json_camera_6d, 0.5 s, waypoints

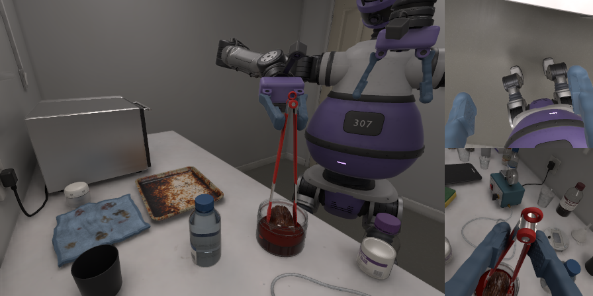R 119 -50 375, -4 70 -72, -100 -1 4, 21. L 348 -111 442, 0 94 35, -85 -19 50, 100. Camera 346, 0 -94 -35
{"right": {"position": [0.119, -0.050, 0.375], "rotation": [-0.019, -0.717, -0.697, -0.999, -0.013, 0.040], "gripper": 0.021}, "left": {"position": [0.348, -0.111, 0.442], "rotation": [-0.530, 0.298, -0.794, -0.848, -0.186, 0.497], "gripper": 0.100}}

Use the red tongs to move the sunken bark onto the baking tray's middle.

{"right": {"position": [0.119, -0.093, 0.359], "rotation": [-0.017, -0.719, -0.694, -0.999, -0.014, 0.039], "gripper": 0.012}, "left": {"position": [0.348, -0.111, 0.443], "rotation": [-0.530, 0.298, -0.794, -0.848, -0.186, 0.497], "gripper": 0.100}}
